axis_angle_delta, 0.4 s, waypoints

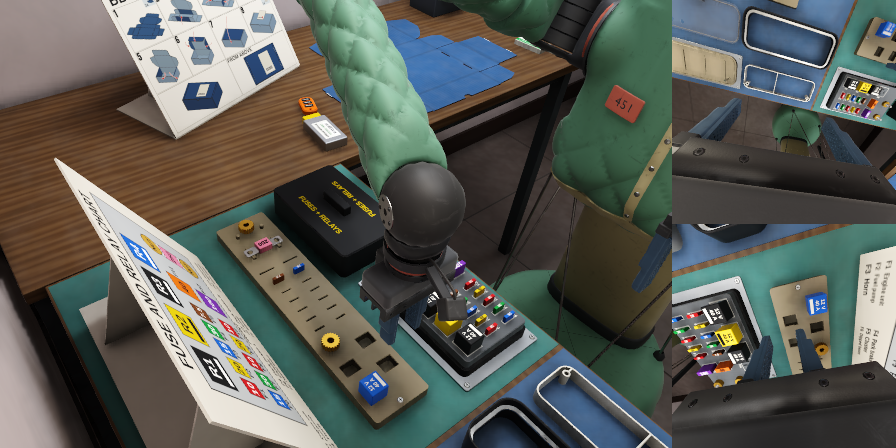R 740 31 97, -1 -1 -100, 100 -2 -1, 33. L 616 283 278, 0 0 -100, 0 -100 0, 110. Camera 1098 324 686, -47 -57 -68, -79 61 3

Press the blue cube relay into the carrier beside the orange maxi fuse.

right position: 5.5 1.7 -2.3; rotation: 0.55 -0.83 0.14 0.7
left position: 0.0 0.0 0.0; rotation: 0.47 -0.87 -0.13 0.1
